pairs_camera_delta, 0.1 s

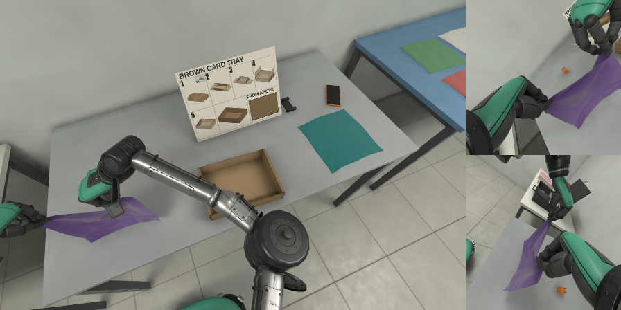R -318 127 564, -4 53 85, -98 13 -13, 0, tips 13 38 124, 21 45 124, 3 48 126, -13 47 122, -27 49 109. L -491 170 549, 3 36 93, 6 93 -36, 0, tips 15 -46 124, 22 -51 126, 4 -48 125, -13 -47 121, -28 -49 109. Base. Camera 1601, -4 -51 -86

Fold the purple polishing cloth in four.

R: grip=+1 thumb thumb_x=+9 thumb_y=+42 thumb_z=-25 index index_x=-4 index_y=-22 index_z=-12 middle middle_x=+3 middle_y=-14 middle_z=-8 ring ring_x=+0 ring_y=+1 ring_z=+0 little little_x=+0 little_y=+0 little_z=+0 | L: thumb thumb_x=+6 thumb_y=-39 thumb_z=-26 index index_x=-4 index_y=+26 index_z=-14 middle middle_x=+2 middle_y=+13 middle_z=-7 ring ring_x=+0 ring_y=+0 ring_z=+0 little little_x=+0 little_y=-1 little_z=+0 | base forward=+0 left=+0 turn_left=+0.0
